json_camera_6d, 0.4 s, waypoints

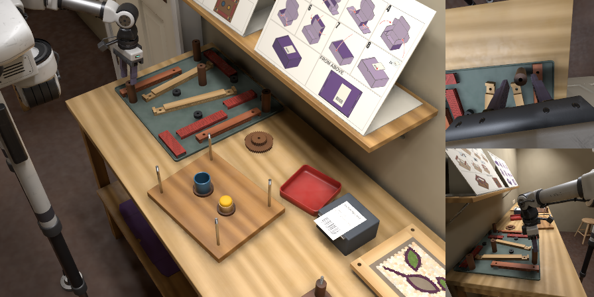R -317 -240 1836, -8 78 62, -65 -52 56, 46. Base. Camera 2018, -4 -71 -70
{"arm": {"position": [-0.317, -0.240, 1.836], "rotation": [-0.757, 0.358, -0.547, -0.649, -0.515, 0.560], "gripper": 0.046}, "base": [0.000, 0.000, 0.000]}

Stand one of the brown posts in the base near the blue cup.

{"arm": {"position": [-0.317, -0.204, 1.870], "rotation": [-0.756, 0.353, -0.552, -0.649, -0.515, 0.560], "gripper": 0.046}, "base": [0.000, 0.000, 0.000]}
